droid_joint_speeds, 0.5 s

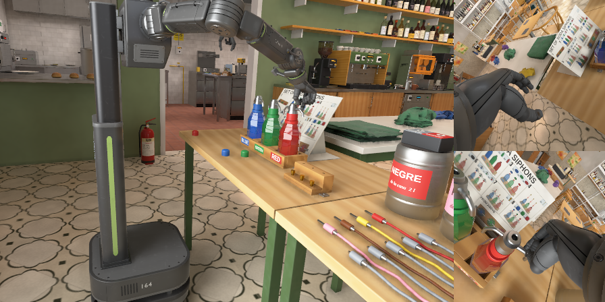R joints 98 72 -118 91 83 -32 14, 554 -411 975, 1 0 -100, 99 17 1, 0, tips 17 37 67, 14 43 105, 5 36 62, -9 34 56, -19 32 50. L joints 124 66 -110 99 102 -62 6, 543 299 1205, 0 -1 -100, -90 44 0, 44, tips 13 -11 104, 20 -68 106, 6 -67 105, -9 -34 56, -18 -33 50. Torso joints 792. Base. Camera -160 -1330 1123, 40 88 -28, 92 -40 5

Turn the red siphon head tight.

[0.01, 0.14, 0.01, 0.20, -0.17, -0.04, 0.13, 1.00, 0.000, 0.000, 0.000, 0.002, -0.016, -0.007, 0.000, 0.000, 0.000, 0.000, 0.000, 0.000, 0.000, 0.000, 0.000, 0.01, 0.02, 0.00, 0.02, 0.00, -0.01, 0.01, 0.45, 0.000, 0.000, 0.000, 0.000, 0.000, 0.000, 0.000, 0.000, 0.000, 0.000, 0.000, 0.000, 0.000, 0.000, 0.000, 0.000, 0.000, 0.000, 0.002]
